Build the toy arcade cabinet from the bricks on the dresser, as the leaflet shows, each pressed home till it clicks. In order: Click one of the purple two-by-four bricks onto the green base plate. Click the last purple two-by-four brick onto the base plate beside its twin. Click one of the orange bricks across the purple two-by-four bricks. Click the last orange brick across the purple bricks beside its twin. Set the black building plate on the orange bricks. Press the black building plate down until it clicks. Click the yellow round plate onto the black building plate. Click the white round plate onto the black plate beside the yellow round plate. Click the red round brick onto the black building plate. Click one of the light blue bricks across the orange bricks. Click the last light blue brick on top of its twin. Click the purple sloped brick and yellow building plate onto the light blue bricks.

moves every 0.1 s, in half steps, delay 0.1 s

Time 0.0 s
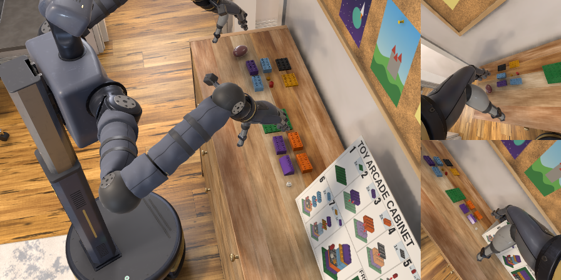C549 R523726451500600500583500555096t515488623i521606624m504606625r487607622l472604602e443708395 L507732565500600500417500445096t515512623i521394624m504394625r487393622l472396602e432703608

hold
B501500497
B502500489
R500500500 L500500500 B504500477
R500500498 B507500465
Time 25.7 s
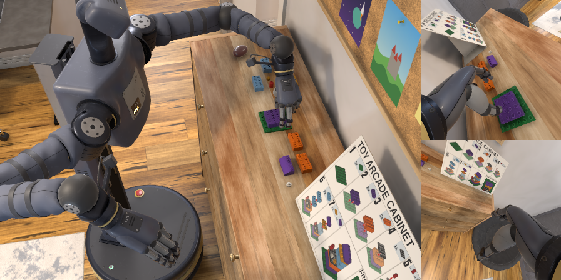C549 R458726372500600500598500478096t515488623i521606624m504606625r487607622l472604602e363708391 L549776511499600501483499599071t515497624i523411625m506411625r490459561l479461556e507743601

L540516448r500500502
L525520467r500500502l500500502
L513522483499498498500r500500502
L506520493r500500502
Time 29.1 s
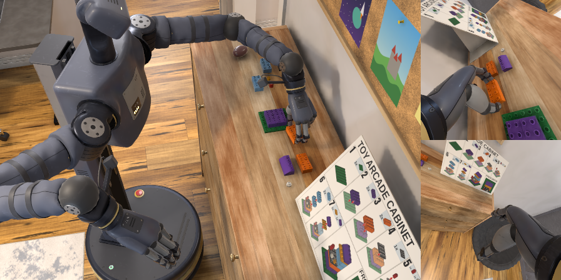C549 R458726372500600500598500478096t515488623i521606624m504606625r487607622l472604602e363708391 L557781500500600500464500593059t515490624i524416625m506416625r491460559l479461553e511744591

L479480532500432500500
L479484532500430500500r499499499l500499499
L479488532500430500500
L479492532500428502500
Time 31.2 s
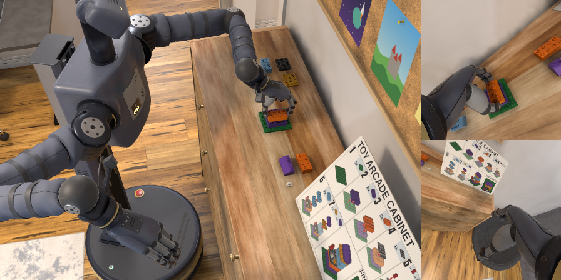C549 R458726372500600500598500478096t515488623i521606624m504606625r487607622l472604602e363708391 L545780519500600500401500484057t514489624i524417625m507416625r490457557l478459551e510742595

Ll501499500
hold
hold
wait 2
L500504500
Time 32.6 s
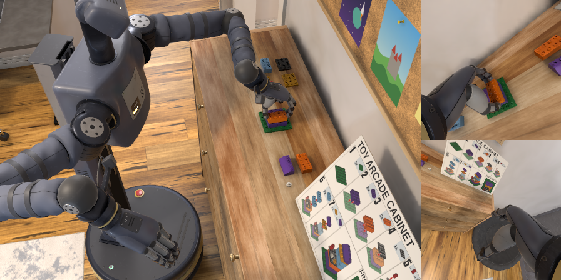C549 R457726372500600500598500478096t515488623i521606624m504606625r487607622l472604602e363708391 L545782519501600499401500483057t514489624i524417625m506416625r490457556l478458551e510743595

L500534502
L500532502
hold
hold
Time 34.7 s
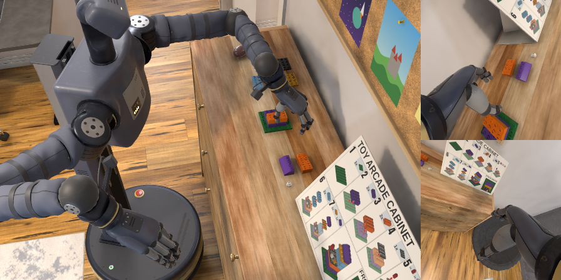C549 R458726372500600500598500478096t515488623i521606624m504606625r487607622l472604602e362708391 L553773498499600500416499554070t515496624i524411625m506411625r490460565l479461559e513739588

L524512438499562498500
L524510440498560500500
L522516446498554500500
L521518452498548500500
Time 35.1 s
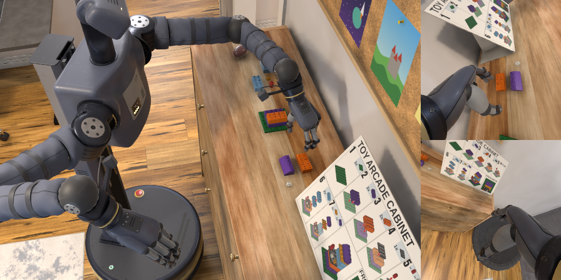C549 R458726372500600500598500478096t515488623i521606624m504606625r487607622l472604602e363708391 L559775485499600501448499585070t515496624i524411625m506411625r490460566l479461559e515740577

L516520463500538500500
L509520473500526498500
L505518487499516498500
L503516495
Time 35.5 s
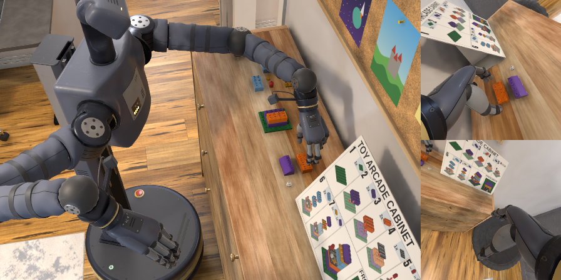C549 R458726372500600500598500478096t515488623i521606624m504606625r487607622l472604602e363708391 L562779476499600501474499597070t515496624i524411625m506411625r490460566l479461559e515742565

L500512498500502500500
L500510500
hold
L500504500
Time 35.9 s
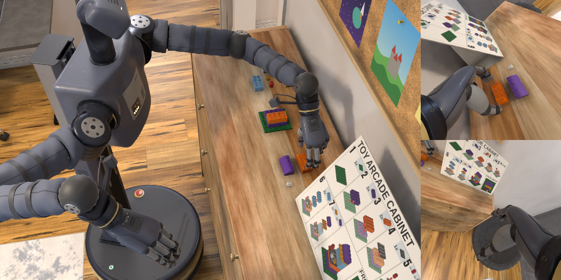C549 R458726372500600500598500478096t515488623i521606624m504606625r487607622l472604602e363708391 L563782475500600500477500597070t515496624i524411625m506411625r490460566l479461559e515744564

hold
hold
hold
L498508500
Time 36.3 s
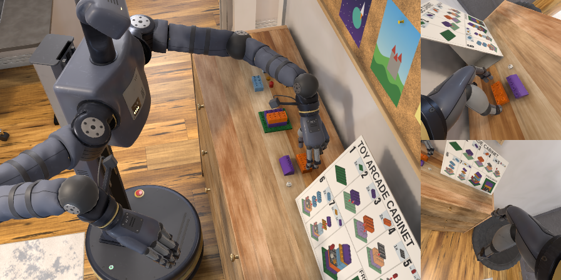C549 R458726372500600500598500478096t515488623i521606624m504606625r487607622l472604602e363708391 L563782475500600500477500597070t515496624i524411625m506411625r490460566l479461559e515744564

L499516498498502500500
L499522498
L498522500
L500520500
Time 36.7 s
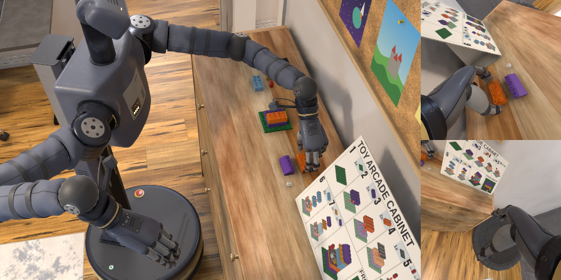C549 R458726372500600500598500478096t515488623i521606624m504606625r487607622l472604602e363708391 L562786475500600500478500598070t515496624i524411625m506411625r490460566l479461559e515747564

L500516500
L500510500
L500506500
hold
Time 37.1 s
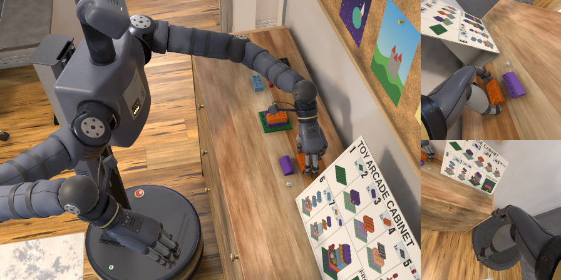C549 R458726372500600500598500478096t515488623i521606624m504606625r487607622l472604602e363708391 L562789475500600500478500598070t515496624i524411625m506411625r490460566l479461559e514748564

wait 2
Lt500490500i500508500m500508500
Lt500497500i500501500m500501500
Lt500491500i500503500m500504500r500500499l500500499
Lt500497500i500502500r499500500l501500500
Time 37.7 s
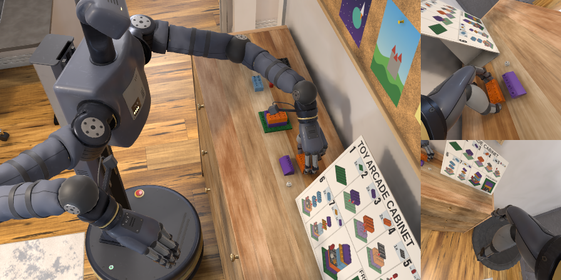C549 R458726372500600500598500478096t515488623i521606624m504606625r487607622l472604602e363708391 L563789475500600500478500598062t515491624i524414625m506414625r490460566l479461559e514748563

Lt501490500i500506500m500506500r500500498l500500499
Lt501484499i499509500m500509499r500500497l501500497
L500490502t501482498
L500476502t501482498i499509499m500509498r500500497l501499497
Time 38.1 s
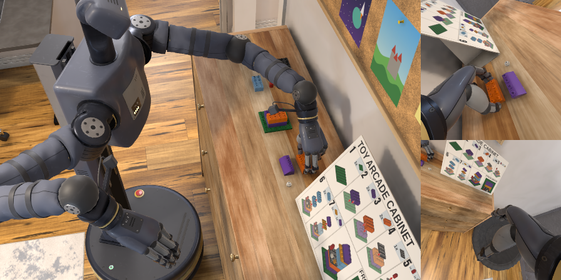C549 R458726372500600500598500478096t515488623i521606624m504606625r487607622l472604602e363708391 L563789475500600500478500598059t515489624i524415626m506415625r490460563l479461557e514748563

L496458507500494500500r500500497l501500498
L493446519500484500500l500500498e504470532
L488444538500470500500r500500497l500500498e504464557
L479456559500454500500e499474578
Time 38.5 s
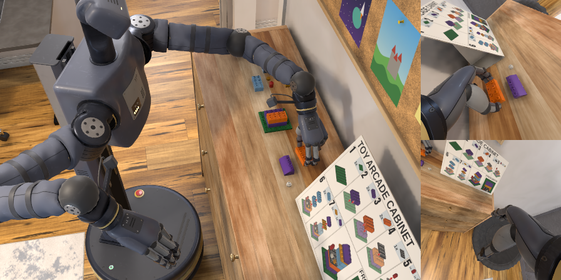C549 R458726372500600500598500478096t515488623i521606624m504606625r487607622l472604602e363708391 L562780478500600500470500595059t515489624i524416625m506416625r490460560l479461554e515744567

L473470572500444500500r500499497l500499498e492482587
L474478576500440502500
L474484576501438502500
L473488574501438502500t500482498r499499499l500499499
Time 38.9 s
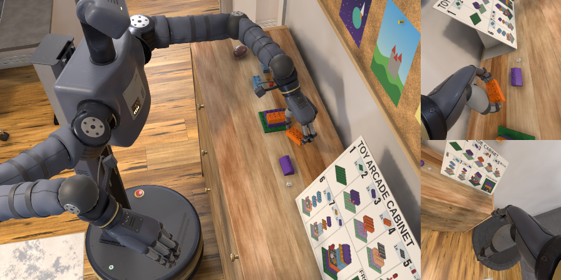C549 R458726372500600500598500478096t515488623i521606624m504606625r487607622l472604602e363708391 L556773493501600499434501575059t515489624i524416625m506416625r490459557l479460552e514739584

L473492574500440502500
L473494574500440500500
L474498576502438500500r500498499
L474502576501438502500e488490532
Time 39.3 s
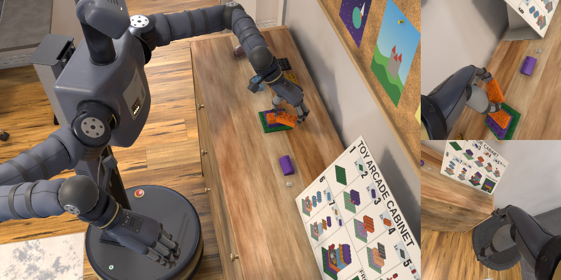C549 R458726372500600500598500478096t515488623i521606624m504606625r487607622l472604602e363708391 L550772509501600499408501540058t515489624i524416625m506416625r490459556l478459551e510738596

L475506572501440502500
L476510568501444502500
L479516557501452502500
L485522544501464502500
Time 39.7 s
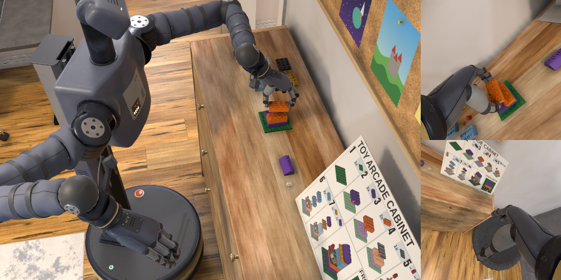C549 R458726372500600500598500478096t515488623i521606624m504606625r487607622l472604602e363708391 L545773524501600499400501498058t515489624i524416625m506416625r490457556l478459551e507737603

L491526527501478502500
L495526511
L498520501502498500500
L500514498
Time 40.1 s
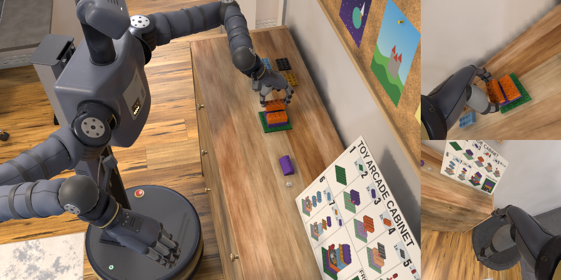C549 R458726372500600500598500478096t515488623i521606624m504606625r487607622l472604602e363708391 L543778528500600499401500484058t515489624i524416625m506416625r490457556l478459551e506739605

L500508498
hold
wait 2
L500502498t502471495i499514499m499514498r500500501
L500506494t503459489i499521497m499520495
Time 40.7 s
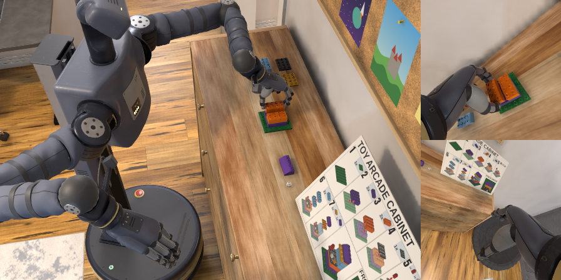C549 R458726372500600500598500478096t515488623i521606624m504606625r487607622l472604602e363708391 L543780528500600500401500484058t515489624i524416625m506416625r490457556l478459551e506740604

Lt504458488m500521495
L500502498t504458488i499523497m500522495r500500499
Li498523497
hold
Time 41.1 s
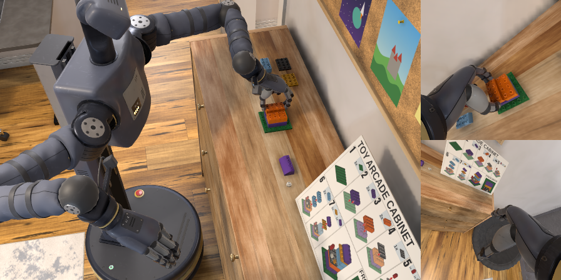C549 R458726372500600500598500478096t515488623i521606624m504606625r487607622l472604602e363708391 L543780527500600500401500484057t515488624i524416625m507416625r490457556l478459551e506741603

hold
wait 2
L498504500500498502500
L499506498501498502500
L500506498
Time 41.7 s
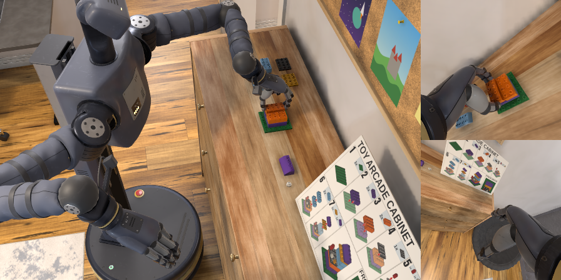C549 R458726372500600500598500478096t515488623i521606624m504606625r487607622l472604602e363708391 L543781527499600500401499483057t515488625i524416625m506416625r490457556l478459551e506741603

L500506498
L500508500
L500510500
L500516502
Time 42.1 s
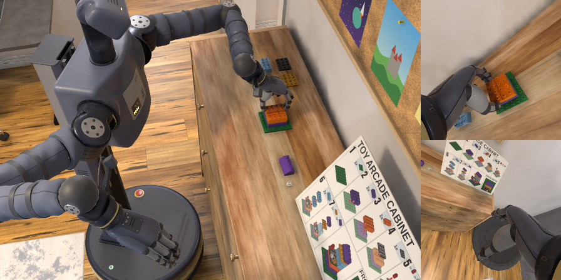C549 R458726372500600500598500478096t515488623i521606624m504606625r487607622l472604602e363708391 L543782527499600500401499483057t515488624i524416625m506416625r490457556l478459551e507742602

L500524502
L500530502
L500534502e498506500
hold
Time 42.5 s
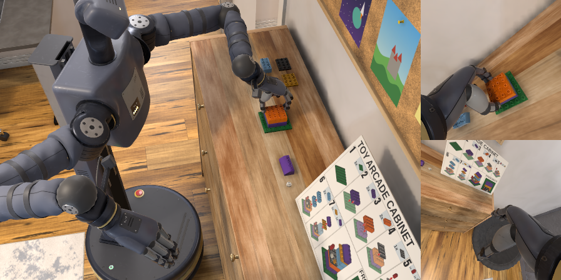C549 R457726372500600500598500478096t515488623i521606624m504606625r487607622l472604602e363708391 L543783527501600500401501483057t514488624i524416625m506416625r490457556l478459551e506742603

L500530502
hold
hold
L500514502t502478496i499512499m500511498
L500504502t501500500i500501500m500501500
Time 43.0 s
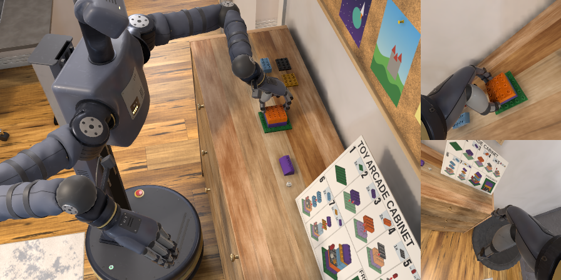C549 R457726372500600500598500478096t515488623i521606624m504606625r487607622l472604602e362708391 L543783527501600500401501483057t514488624i524416625m506416625r490457556l478459551e506742603

L500502500t500502500i500499500m500499500
L498500501t500502500i500497500m500497500
L498488501t500502500i500496500m500496500
L500474500t500509499i500492500m500492500r500501502l500501502
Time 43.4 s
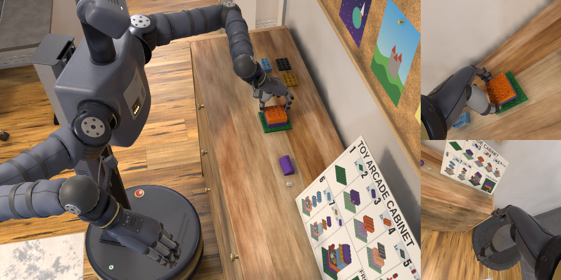C549 R458726372500600500598500478096t515488623i521606624m504606625r487607622l472604602e362708391 L543783527499600500401499483063t515491624i524414625m506414625r490457556l478459551e507742603

L502464500t500507500i500495500m500495500r500503503l501503503
L500466500t500503500i500499500m500499500r500502506l501501505
L500478500i500503500m500503500r500501504l500500503
Lt501498500l500501503
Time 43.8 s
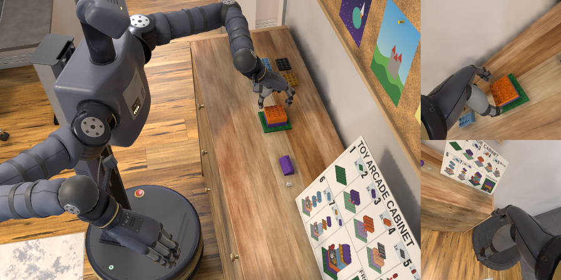C549 R458726372500600500598500478096t515488623i521606624m504606625r487607622l472604602e362708391 L543777527499600500401499483075t514498624i524408625m506408625r490460560l479461554e507739602

Lr500500502l500500502
Lr500500502
L500500500r500500502l501500502
Lt500501501i499498501m500506499
Lt500506501i496492501m499525490r500500502
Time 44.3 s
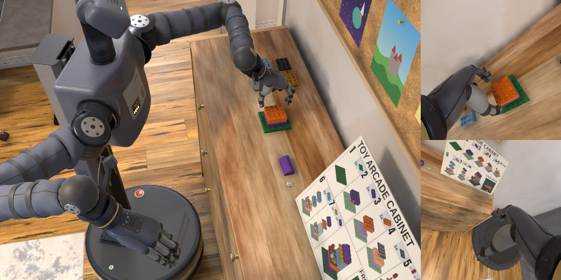C549 R458726372500600500598500478096t515488623i521606624m504606625r487607622l472604602e362708391 L543776527499600501401499483071t515496624i524410625m506411625r490460564l479461558e507739602

Lt500512500i494488499m499539472
Lt500513499i493488498m500536459
Lt500509498m502519467l500500501
hold
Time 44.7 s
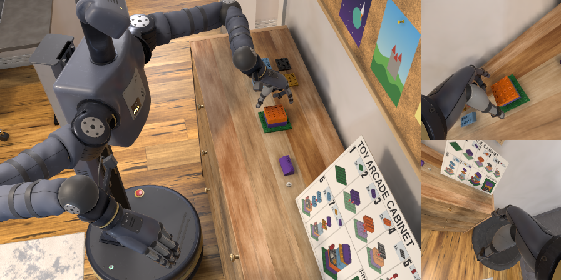C549 R458726372500600500598500478096t515488623i521606624m504606625r487607622l472604602e362708391 L543776527499600500401499483070t515511623i516395624m506456584r490460566l479461559e507738602

Lm500502493
Lm500500494
hold
L501498502t500489502i500511502
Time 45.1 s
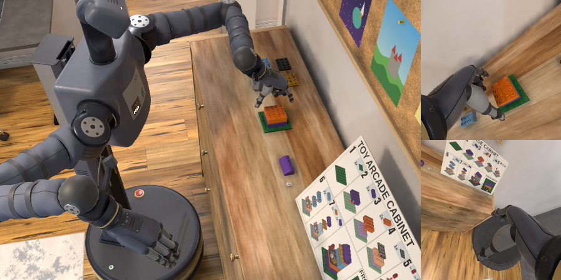C549 R458726372500600500598500478096t515488623i521606624m504606625r487607622l472604602e362708391 L543776527499600500401499483071t515512623i516395624m506457575r490460566l479461560e507738602

L502492509500504500500t500484501i499517499
L503484519500512500500t500486499i499513499
L507484537500524500500t500487501i500513501m500500498r500500499l500499499
L511486554500534500500t500499500i500501499m501500500r500500501l500499500
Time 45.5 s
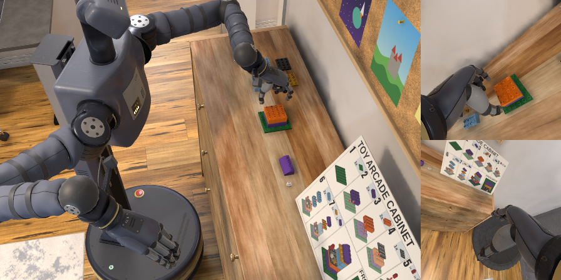C549 R458726372500600500598500478096t515488623i521606624m504606625r487607622l472604602e362708391 L544774530499600501401499490047t515496624i515411624m506456574r490460566l479461560e506738605

L514490567498544500500t500500498m500500501r500500501
L516494576498550500500t501490499i501508499m500500499r500500499l500500499e427490593
L517498581500552500500t500502500i500498499m500500499r500500499l500501500e425488582
L517500581500554500500t498503498m500500501r499500500e426490570
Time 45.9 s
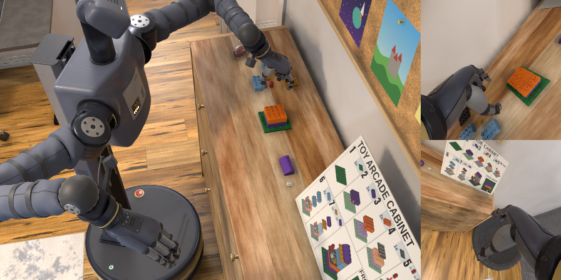C549 R458726372500600500598500478096t515488623i521606624m504606625r487607622l472604602e362708391 L547772544499600501403499522037t516489623i515418624m506456573r490460565l479461559e494736622

L519500579498554500500t500506498m500500501r500500501l500500501
L518502581498554500500t499502498
L519506581500554500500
L519508581500554500500
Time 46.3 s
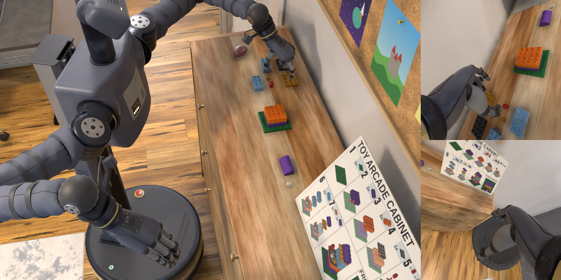C549 R458726372500600500598500478096t515488623i521606624m504606625r487607622l472604602e363708391 L550772561499600501419499558046t515495622i515411622m506456574r490460566l478461560e480735634

L519510581500554500500
L517514581500554500500
L517516579500554500500
L516518576498552500500
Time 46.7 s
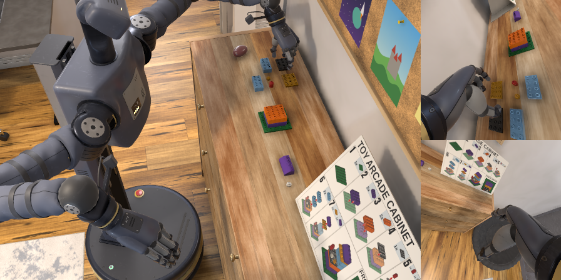C549 R458726372500600500598500478096t515488623i521606624m504606625r487607622l472604602e363708391 L555775581500600500452499587046t514495621i515411622m506456574r490460566l478461560e475736637

L516522568498548500500
L514526559500540500500
L509526544502530500500
L505524528502520499500
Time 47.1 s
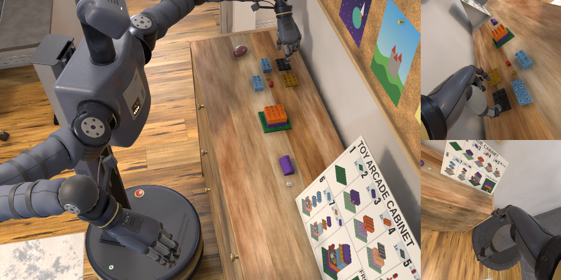C549 R458726372500600500598500478096t515488623i521606624m504606625r487607622l472604602e363708391 L557780593500600499477501597046t514495621i515411622m506456574r490460566l478461560e478737635

L502522515500512498500
L500518508500506500500
L501512502
L500508500
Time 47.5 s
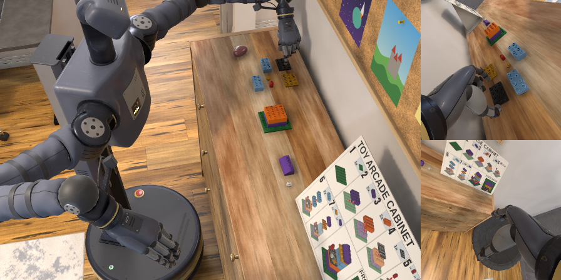C549 R458726372500600500598500478096t515488623i521606624m504606625r487607622l472604602e363708391 L558784596500600499485501599046t514495621i515411622m506456574r490460566l478461560e480739633

L500506500
L500504500
Le500494500
hold
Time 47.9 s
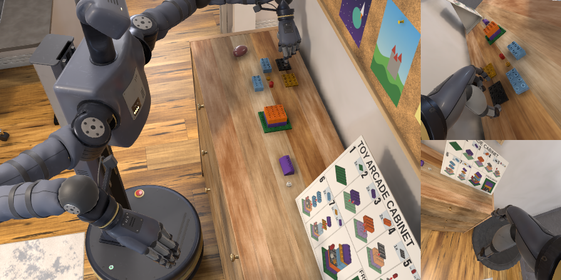C549 R458726372500600500598500478096t515488623i521606624m504606625r487607622l472604602e363708391 L558785596500600500485500599046t514495621i515411622m506456574r490460566l478461560e481739633

hold
hold
L502502499
L505504497
L505508497
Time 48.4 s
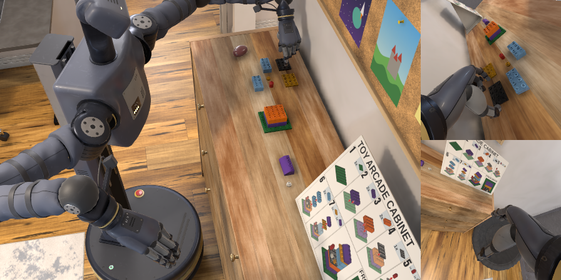C549 R458726372500600500598500478096t515488623i521606624m504606625r487607622l472604602e362708391 L558785596500600500485500599046t514495621i515411622m506456574r490460566l478461560e481739633

L502512499
L502518500
L502522500
L500522498
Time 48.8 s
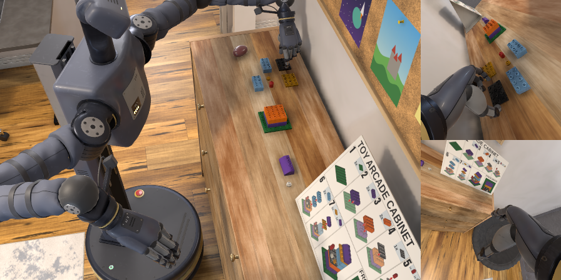C549 R458726372500600500598500478096t515488623i521606624m504606625r487607622l472604602e362708391 L559788595500600500485500599046t514495621i515411622m506456574r490460566l478461560e482740632

L500518498
L500510500
L500504500
hold
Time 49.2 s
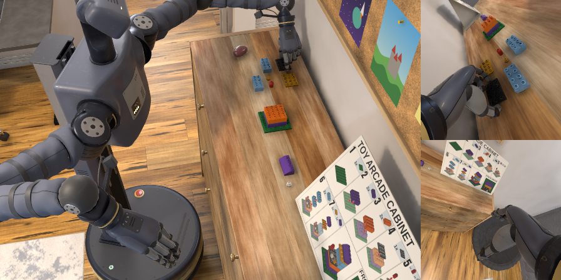C549 R458726372500600500598500478096t515488623i521606624m504606625r487607622l472604602e362708391 L559792595500600500485500599046t514495621i515411622m506456574r490460566l478461560e482741632

hold
L500502500t500498498i500504494
L500504500t501496496i500503498
L500504500t501494498i500504500m500500498r500500498l501500498
L500504502t501498496i500501498m500500501r499500500l501500500
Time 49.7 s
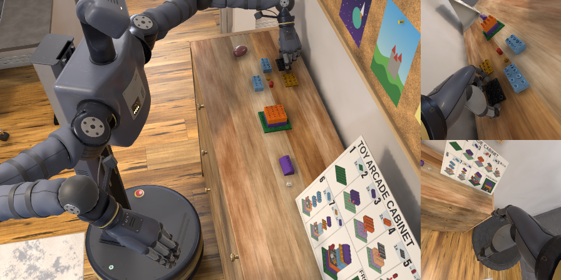C549 R458726372500600500598500478096t515488623i521606624m504606625r487607622l472604602e362708391 L559792595500600500485500599042t514493619i515415619m506456574r490460566l478461560e482741632

L499502506t500498500i500503499m499500500l500500499
L497502512t500497500i501504499m500500498r500499498l500499498
L497500520r500500497l501500497
L496500530t500496499i500504499m501500497l501500497
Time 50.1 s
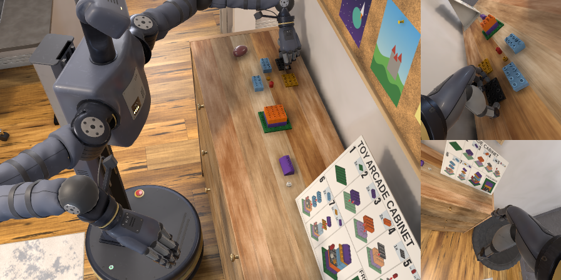C549 R458726372500600500598500478096t515488623i521606624m504606625r487607622l472604602e362708391 L559793597500600500485500599038t515490618i515416619m506456572r490459564l479460558e481741632

L494502538t500497499m500500497r500500497
L494502540i500503499m500500497l500499498
L494502533m500500497r500499498
L496502526m500500497r500499498l500499498
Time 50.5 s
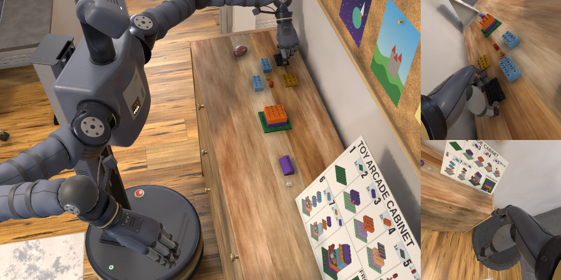C549 R458726372500600500598500478096t515488623i521606624m504606625r487607622l472604602e362708391 L558792603500600499485501599036t515488617i515418618m506456569r490460561l479460555e480741633

L498502516
L499502510
Lr500499499
hold
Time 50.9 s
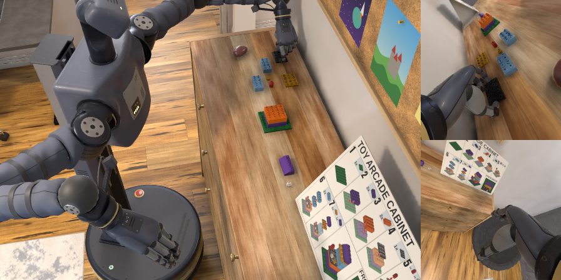C549 R458726372500600500598500478096t515488623i521606624m504606625r487607622l472604602e362708391 L557792607500600499485501599036t515488617i515418618m506456566r490459559l478459553e479741634

hold
L500496500t500499500i500501500
L500492500t500501500i500501500r500501500
L502486500t500502503i500498503
L502484500t500502504i500497504
